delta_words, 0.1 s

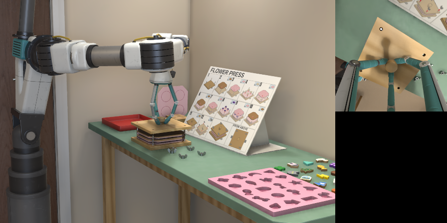R -24 434 2021, 0 100 0, 47 0 -88, 19, tips 0 -16 198, 13 8 198, -15 8 198. Base. Camera 518, 0 19 98, 100 0 0

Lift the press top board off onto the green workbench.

R up 17 tipaway 0 open 1t500525491i470483485m532481484 B500500500
